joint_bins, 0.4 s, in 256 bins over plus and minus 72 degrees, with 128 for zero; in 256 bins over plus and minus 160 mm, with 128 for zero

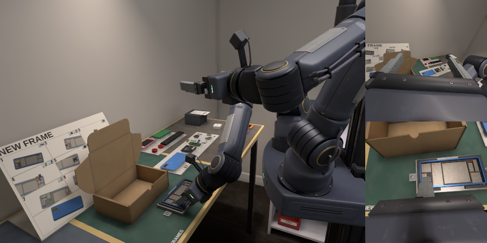R joints -56 84 11 65 103 -67 120, 449 254 37, 68 -17 -72, -25 -97 0, 0. L joints 28 -15 -20 111 67 88 75, 349 315 448, 69 -72 -7, -71 -70 10, 110. Torso joints 554. Camera 243 918 549, 26 -91 -32, -97 -26 -4

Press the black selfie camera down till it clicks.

130 119 128 140 124 133 127 49 128 128 128 128 128 128 128 255 128
